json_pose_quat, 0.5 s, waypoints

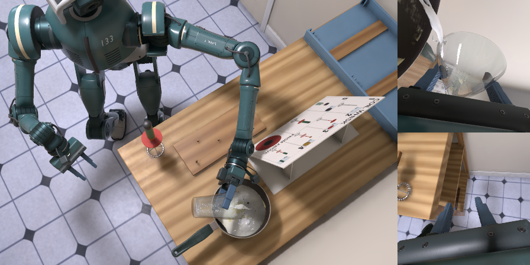R 493 -39 90, 39 48 -78, 77 -64 -1, 45. L 644 408 180, 92 -40 4, 6 23 97, 82. Base. Camera 806 316 1331, -33 3 -94, 4 100 1
{"right": {"position": [0.493, -0.039, 0.090], "rotation": [0.145, -0.856, -0.398, -0.297], "gripper": 0.045}, "left": {"position": [0.644, 0.408, 0.180], "rotation": [0.645, 0.532, 0.445, 0.322], "gripper": 0.082}, "base": [0.000, 0.000, 0.000]}

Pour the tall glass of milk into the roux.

{"left": {"position": [0.643, 0.420, 0.199], "rotation": [0.705, 0.451, 0.476, 0.270], "gripper": 0.074}}
